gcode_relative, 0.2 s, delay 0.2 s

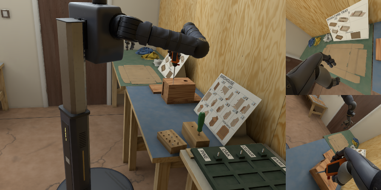R 535 -101 342, 8 -1 -100, 11 99 0, 33, tips -4 19 122, 21 64 124, 6 71 124, -12 77 121, -28 68 109. L 601 433 286, -6 0 -100, -96 -27 6, 40, tips 15 -19 124, 24 -74 125, 7 -75 126, -10 -40 66, -22 -39 59. Base. Camera -650 -1113 723, 63 68 -39, 75 -66 6

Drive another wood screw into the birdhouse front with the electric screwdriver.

T1 G91 G1 X27.3 Y36.1 Z0.5 A-0.1 B-0.4 C3.7 S18.2
